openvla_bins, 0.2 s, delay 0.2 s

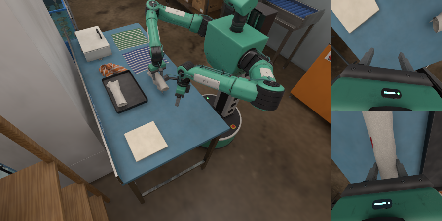R -57 -240 1289, 1 59 81, -88 39 -27, 50. L 72 -65 1031, -14 64 76, 22 -72 65, 73. Base. Camera 967, -1 -60 -80

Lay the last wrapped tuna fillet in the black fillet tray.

107 127 121 128 128 128 110 129 127 126 129 116 117 177 128 128 128
